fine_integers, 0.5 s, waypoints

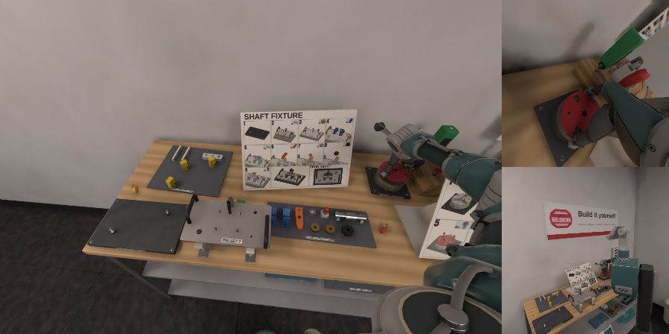R 431 -731 80, -1 -2 -100, 4 -100 2, 96, tips 15 -10 124, 23 105 125, 6 104 126, -10 43 56, -22 42 51. Base. Head -20 47. Camera 128 -35 662, 64 -23 -73, -34 -94 0
43093,-73066,8041,31235,612,-211,9600,1486,-957,12360,2330,10451,12467,622,10438,12552,-1029,4296,5608,-2222,4161,5055,0,0,0,-3485,8203

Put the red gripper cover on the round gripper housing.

43131,-73064,6928,31233,612,-210,8452,1524,1017,12671,2183,9441,12733,626,9349,12621,-1060,4241,5573,-2191,4162,5043,9,7,1,-3480,8202
